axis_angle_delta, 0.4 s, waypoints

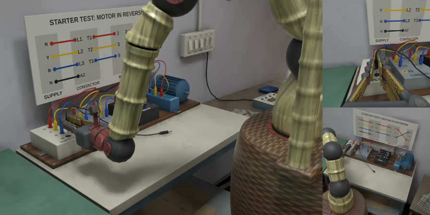R 672 283 119, 99 -10 -7, -10 -99 0, 11. Base. Camera -239 847 561, 63 -69 -35, -74 -67 -1

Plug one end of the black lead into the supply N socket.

position: 0.0 -0.1 -1.2; gripper: 0.0
base: 0.0 0.0 0.0
